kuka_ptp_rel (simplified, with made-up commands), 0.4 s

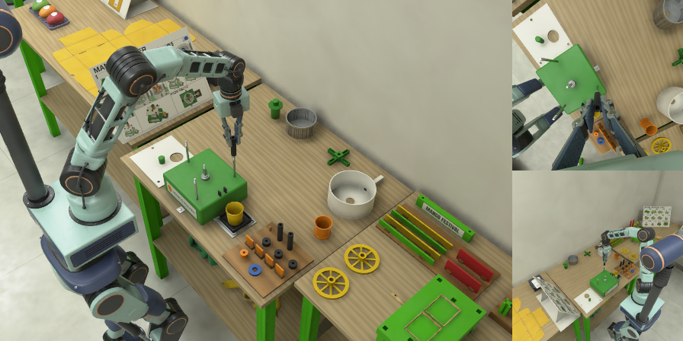R joints 42 25 44 104 -21 59 -64, 490 -59 1041, 0 0 -100, 96 -27 0, 16. Torso joints 383. Base. Camera -288 -1111 2264, 44 53 -72, 77 -64 0

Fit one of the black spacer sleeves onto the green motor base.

PTP_REL {A1 -0.84, A2 1.30, A3 -0.96, A4 1.42, A5 -1.24, A6 -2.45, A7 1.07}
GRIP(0.1)
